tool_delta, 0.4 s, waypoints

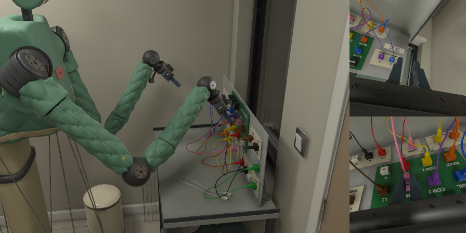R 242 724 1456, 53 85 6, -11 0 99, 10. L 1 647 1745, 64 74 21, -31 0 95, 24. Base. Camera 983, -1 44 90, 100 2 0

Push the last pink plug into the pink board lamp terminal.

R500500501500500500490 L500500500 B500500500
